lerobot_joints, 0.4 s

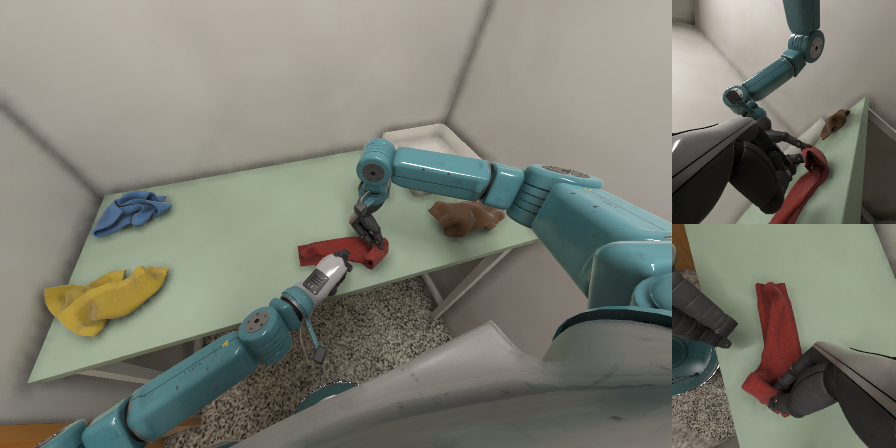R joints 62 46 -68 101 67 -92 26, 406 -244 853, -58 -27 -77, 69 32 -64, 1, tips 14 35 126, 20 52 126, 4 50 126. L joints 34 19 -78 105 -30 -21 61, 366 -150 868, 35 -61 -71, -35 61 -71, 0, tips 21 -44 80, 18 -45 124, 6 -44 75. Torso joints 309. Base. Head -22 52. Camera 137 -28 1357, 57 -23 -79, -38 -93 0
{"right_j1.pos": 61.6, "right_j2.pos": 45.9, "right_j3.pos": -68.4, "right_j4.pos": 101.3, "right_j5.pos": 67.0, "right_j6.pos": -92.3, "right_j7.pos": 25.9, "right_grip.pos": 1, "right_thumb_x.pos": 14.3, "right_thumb_y.pos": 34.8, "right_thumb_z.pos": 125.5, "right_index_x.pos": 19.8, "right_index_y.pos": 51.8, "right_index_z.pos": 126.0, "right_middle_x.pos": 3.8, "right_middle_y.pos": 50.3, "right_middle_z.pos": 126.2, "left_j1.pos": 33.7, "left_j2.pos": 18.7, "left_j3.pos": -78.0, "left_j4.pos": 105.1, "left_j5.pos": -30.1, "left_j6.pos": -20.9, "left_j7.pos": 60.8, "left_grip.pos": 0, "left_thumb_x.pos": 21.4, "left_thumb_y.pos": -44.0, "left_thumb_z.pos": 80.2, "left_index_x.pos": 17.9, "left_index_y.pos": -45.0, "left_index_z.pos": 123.6, "left_middle_x.pos": 6.2, "left_middle_y.pos": -43.6, "left_middle_z.pos": 74.6, "t1.pos": 308.6, "forward.pos": 0.0, "left.pos": 0.0, "turn_left.pos": 0.0, "pan.pos": -22.0, "tilt.pos": 52.1}

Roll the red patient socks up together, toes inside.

{"right_j1.pos": 64.0, "right_j2.pos": 39.1, "right_j3.pos": -70.8, "right_j4.pos": 90.8, "right_j5.pos": 69.1, "right_j6.pos": -98.1, "right_j7.pos": 21.8, "right_grip.pos": 0, "right_thumb_x.pos": 17.1, "right_thumb_y.pos": 60.9, "right_thumb_z.pos": 115.5, "right_index_x.pos": 19.4, "right_index_y.pos": 37.2, "right_index_z.pos": 119.7, "right_middle_x.pos": 4.7, "right_middle_y.pos": 41.7, "right_middle_z.pos": 121.9, "left_j1.pos": 33.7, "left_j2.pos": 18.7, "left_j3.pos": -78.0, "left_j4.pos": 105.1, "left_j5.pos": -30.1, "left_j6.pos": -20.9, "left_j7.pos": 60.8, "left_grip.pos": 0, "left_thumb_x.pos": 21.4, "left_thumb_y.pos": -44.4, "left_thumb_z.pos": 79.9, "left_index_x.pos": 17.4, "left_index_y.pos": -45.6, "left_index_z.pos": 124.0, "left_middle_x.pos": 6.4, "left_middle_y.pos": -43.6, "left_middle_z.pos": 75.2, "t1.pos": 308.6, "forward.pos": 0.2, "left.pos": -0.1, "turn_left.pos": 0.0, "pan.pos": -21.9, "tilt.pos": 52.1}
